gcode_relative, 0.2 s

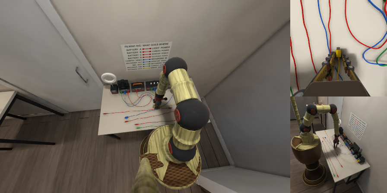R 464 10 24, 0 2 -100, 100 4 0, 25. Base. Head -6 61. Camera 44 185 1051, 48 -5 -88, -11 -99 0

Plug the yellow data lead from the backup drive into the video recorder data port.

G91 G1 X-0.2 Y-0.1 Z-3.3
